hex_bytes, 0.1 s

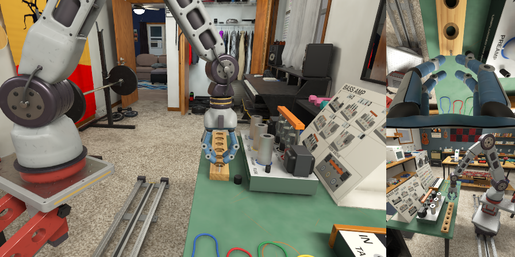R 81 305 610, 3 100 -4, 100 -3 -8, 18, tips 18 -17 147, 18 17 146, -18 17 146, -18 -17 146. Camera 391, 0 34 94, 100 -1 0

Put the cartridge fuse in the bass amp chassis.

7FD7FC81880B82080CDC6800800800800800800800800800800800800
